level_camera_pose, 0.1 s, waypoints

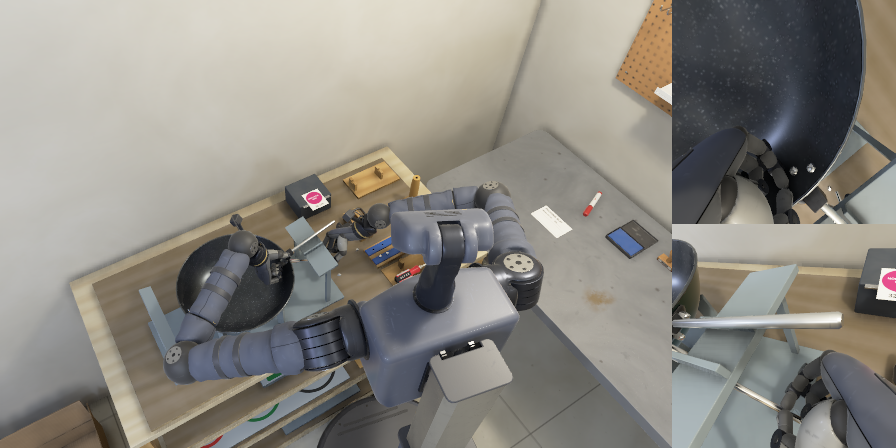R 0 1376 946, -37 69 -62, -62 31 72, 0, tips 17 41 106, 19 56 107, 7 45 63, -11 43 56, -22 42 51. L -111 1299 887, 78 49 40, 46 -87 17, 0, tips 18 -37 105, 19 -54 108, 6 -44 66, -10 -42 59, -22 -41 53. Base. Camera 1478, 1 78 62, 100 -2 0
R500844487463569438438531572000t500500500i500500500m500500500r500500500l500500500 L472825472578549540546413517000t500500500i500500500m500500500r500500500l500500500 B500500500

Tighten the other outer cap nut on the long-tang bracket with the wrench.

R500844486475560424435548560000t503524482i509469468r501499500l501499500 L472825472577549540552415504000t500497499i501504499l500500499
